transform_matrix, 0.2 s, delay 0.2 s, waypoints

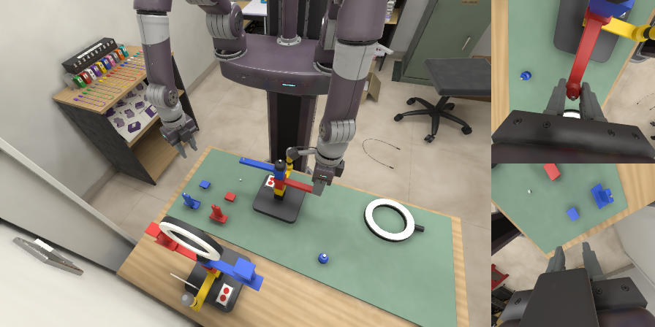R 434 -188 197, -1 0 -100, 93 -38 -1, 33. L 399 247 159, 8 -4 -100, -99 -9 -7, 26. Base. Camera 806 265 765, -53 -33 -78, -41 90 -11
right matrix: 0.376 0.927 -0.007 0.434 0.927 -0.376 -0.001 -0.188 -0.003 -0.007 -1.000 0.197; gripper: 0.033
left matrix: 0.088 -0.993 0.076 0.399 -0.995 -0.091 -0.037 0.247 0.043 -0.073 -0.996 0.159; gripper: 0.026
base: 0.000 0.000 0.000

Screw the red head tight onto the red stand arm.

right matrix: 0.373 0.928 0.002 0.434 0.928 -0.373 0.002 -0.189 0.003 0.001 -1.000 0.197
left matrix: -0.744 -0.663 0.086 0.400 -0.667 0.744 -0.031 0.248 -0.044 -0.081 -0.996 0.159; gripper: 0.000
